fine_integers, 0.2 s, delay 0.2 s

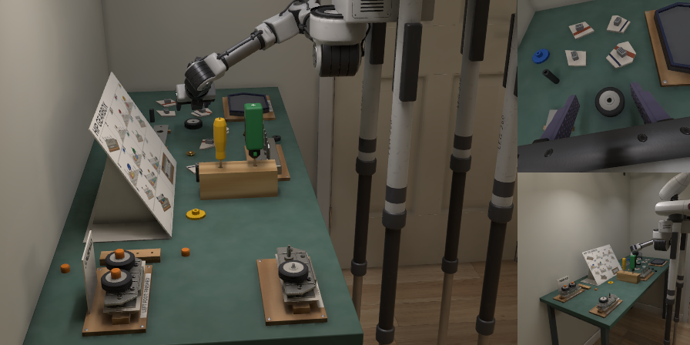R 604 -402 76, 13 -76 -63, -99 -17 0, 74. Base. Camera 551 1685 781, -6 -91 -41, -100 8 -1
60445,-40159,7612,18561,-15611,8792,7371,0,0,0

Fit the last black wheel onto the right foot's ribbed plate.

60314,-40530,7018,18511,-15661,8776,7371,2,-1,0
